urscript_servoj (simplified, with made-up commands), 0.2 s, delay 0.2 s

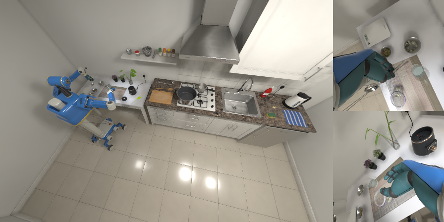R joints 28 90 -43 133 58 -20 131, 498 -155 250, 17 94 -28, 81 -29 -50, 26, tips 15 26 125, 24 67 126, 6 68 125. L joints 48 59 -25 112 80 -111 169, 540 223 273, 35 -58 -74, 33 -66 68, 0, tips 16 -40 124, 24 -54 125, 8 -52 126. Torso joints 622. Base. Camera -309 -1513 1569, 48 22 -85, 39 -92 -2
right: servoj([0.4869, 1.5711, -0.7528, 2.3148, 1.0109, -0.3477, 2.2921])
right: rq_move(185)
right: set_thumb([0.015, 0.026, 0.125])
right: set_index([0.024, 0.067, 0.126])
right: set_middle([0.006, 0.068, 0.125])
left: servoj([0.8314, 1.0359, -0.4307, 1.9481, 1.4000, -1.9306, 2.9517])
left: rq_move(255)
left: set_thumb([0.016, -0.040, 0.124])
left: set_index([0.024, -0.054, 0.125])
left: set_middle([0.008, -0.052, 0.126])
set_torso([0.622])
set_base([0.000, 0.000, 0.0000])

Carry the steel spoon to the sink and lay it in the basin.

right: servoj([0.4851, 1.5740, -0.7518, 2.3163, 1.0108, -0.3444, 2.2929])
right: rq_move(184)
right: set_thumb([0.016, 0.026, 0.125])
left: servoj([0.8316, 1.0364, -0.4299, 1.9504, 1.4013, -1.9317, 2.9544])
left: set_thumb([0.018, -0.060, 0.116])
left: set_index([0.023, -0.046, 0.122])
left: set_middle([0.005, -0.039, 0.119])
set_base([-0.046, -0.093, -0.0660])
